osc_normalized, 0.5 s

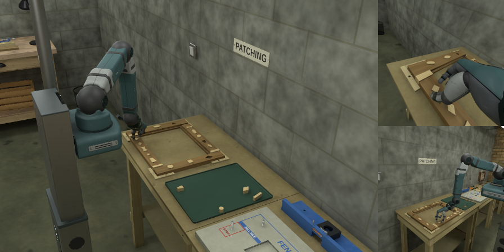R 377 415 43, -14 33 -93, 91 41 1, 17, tips 15 24 124, 15 70 126, 6 43 73. Base. Camera -255 -1377 1073, 42 78 -46, 88 -47 0

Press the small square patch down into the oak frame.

[-0.120, -0.042, 0.035, -0.013, 0.012, 0.036, 0.65, 0.000, 0.000, 0.000, 0.000, 0.000, 0.000, 0.000, 0.000, 0.000, 0.000, 0.000, 0.000]
